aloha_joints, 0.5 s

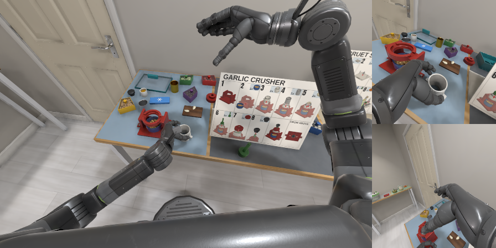R joints 56 46 -22 118 85 -60 52, 438 -100 435, -1 83 -55, 92 23 33, 96, tips 15 -12 123, 21 106 124, 4 106 125, -13 107 122, -28 104 102. L joints 18 21 -57 118 -16 -68 113, 421 -21 61, 37 -66 -66, -87 -49 0, 71, tips 15 -5 124, 24 -92 126, 6 -90 125, -10 -40 66, -21 -39 60. Torso joints 375. Base. Head -5 53. Camera 66 -8 598, 59 -5 -81, -9 -100 0
[0.318, 0.374, -0.996, 2.052, -0.277, -1.181, 1.972, 0.74, 0.015, -0.005, 0.124, 0.024, -0.092, 0.126, 0.006, -0.090, 0.125, -0.010, -0.040, 0.066, -0.021, -0.039, 0.060, 0.973, 0.805, -0.387, 2.058, 1.492, -1.050, 0.903, 1.00, 0.015, -0.012, 0.123, 0.021, 0.106, 0.124, 0.004, 0.106, 0.125, -0.013, 0.107, 0.122, -0.028, 0.104, 0.102, 0.375, 0.000, 0.000, 0.000, -0.087, 0.933]

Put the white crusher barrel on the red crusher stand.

[0.312, 0.361, -0.999, 2.021, -0.292, -1.159, 1.980, 0.54, 0.015, -0.015, 0.124, 0.024, -0.083, 0.126, 0.006, -0.079, 0.125, -0.010, -0.040, 0.066, -0.022, -0.039, 0.059, 0.973, 0.805, -0.387, 2.058, 1.492, -1.050, 0.903, 1.00, 0.015, -0.012, 0.123, 0.021, 0.106, 0.124, 0.004, 0.106, 0.125, -0.013, 0.107, 0.122, -0.028, 0.104, 0.102, 0.375, 0.000, 0.000, 0.000, -0.087, 0.933]
